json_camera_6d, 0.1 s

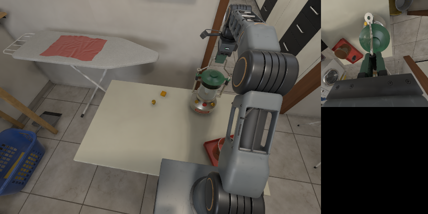R 277 -224 694, -1 56 83, 23 -80 55, 13. Base. Camera 812, 0 -56 -83
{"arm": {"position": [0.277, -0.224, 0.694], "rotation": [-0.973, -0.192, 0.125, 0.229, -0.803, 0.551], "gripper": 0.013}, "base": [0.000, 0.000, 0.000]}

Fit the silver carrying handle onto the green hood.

{"arm": {"position": [0.278, -0.223, 0.695], "rotation": [-0.973, -0.193, 0.125, 0.229, -0.803, 0.550], "gripper": 0.000}, "base": [0.000, 0.000, 0.000]}
